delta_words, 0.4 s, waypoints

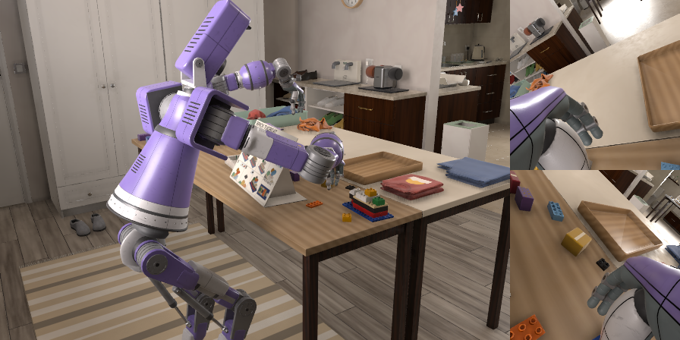R 280 607 1717, 0 100 0, 47 0 88, 44, tips 15 18 124, 24 76 126, 7 76 126, -10 40 66. L 176 380 2074, 0 100 0, -55 0 -83, 43, tips 15 -17 124, 24 -75 125, 6 -75 125, -10 -40 66. Base. Camera 1498, -1 30 95, 100 3 0

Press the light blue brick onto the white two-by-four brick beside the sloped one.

R right 3 down 3 away 3 tipaway 0 open 1t500500500i500500500m500501500r500500500 L right 4 down 4 away 3 tipaway 0 open 1t500501500i500499500m500499500r500500499 B582510542
